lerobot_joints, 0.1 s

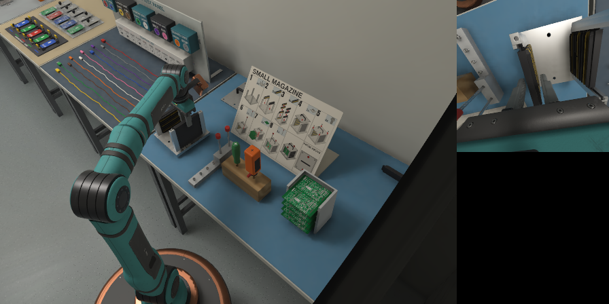R joints -25 -5 105 0 79 35, 555 233 136, 1 0 -100, 17 99 0, 30. Base. Camera -100 -608 1142, 47 45 -76, 62 -78 -8
{"j1.pos": -25.3, "j2.pos": -4.9, "j3.pos": 105.3, "j4.pos": -0.2, "j5.pos": 79.0, "j6.pos": 35.1, "grip.pos": 27, "forward.pos": 0.0, "left.pos": 0.0, "turn_left.pos": 0.0}

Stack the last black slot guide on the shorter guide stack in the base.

{"j1.pos": -23.2, "j2.pos": -5.3, "j3.pos": 102.4, "j4.pos": -0.2, "j5.pos": 82.4, "j6.pos": 31.5, "grip.pos": 27, "forward.pos": 0.2, "left.pos": 0.0, "turn_left.pos": 0.0}
